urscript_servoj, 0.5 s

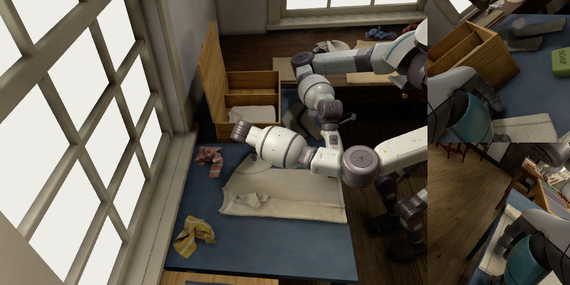R joints 98 49 -75 135 64 -59 17, 522 5 30, 1 6 -100, 38 92 6, 40, tips 22 28 153, 30 88 155, 6 89 155. L joints 114 3 -81 55 113 -80 -75, 791 -204 32, -1 -1 -100, 54 84 -1, 44, tips 21 -26 153, 30 -90 155, 6 -90 154. Torso joints 311. Base. Camera 1153 883 1156, -12 -73 -67, -96 26 -11
servoj([1.7106, 0.8627, -1.3068, 2.3512, 1.1125, -1.0242, 0.2919]) # right
rq_move(169) # right
set_thumb([0.022, 0.028, 0.153]) # right
set_index([0.030, 0.088, 0.155]) # right
set_middle([0.006, 0.089, 0.155]) # right
servoj([1.9921, 0.0599, -1.4098, 0.9623, 1.9656, -1.3883, -1.3054]) # left
rq_move(161) # left
set_thumb([0.021, -0.026, 0.153]) # left
set_index([0.030, -0.090, 0.155]) # left
set_middle([0.006, -0.090, 0.154]) # left
set_torso([0.311])
set_base([0.000, 0.000, 0.0000])

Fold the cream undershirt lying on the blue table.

servoj([1.6932, 0.8656, -1.3138, 2.3482, 1.0941, -1.0138, 0.2867]) # right
set_index([0.030, 0.089, 0.155]) # right
servoj([1.9773, 0.0568, -1.4104, 0.9617, 1.9550, -1.3791, -1.3089]) # left
